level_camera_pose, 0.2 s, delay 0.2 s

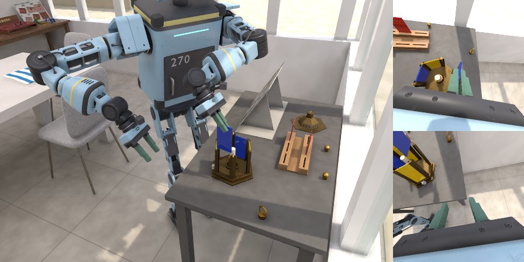R -191 632 818, 54 81 -22, -38 1 -92, 50. L 81 556 856, 51 77 -39, -60 -1 -80, 3. Base. Camera 806, -2 55 84, 100 4 0
R452658455554581478462501408050 L520639464551577461440499420003 B500500500

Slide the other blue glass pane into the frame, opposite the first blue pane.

L521641464551578463442500419000
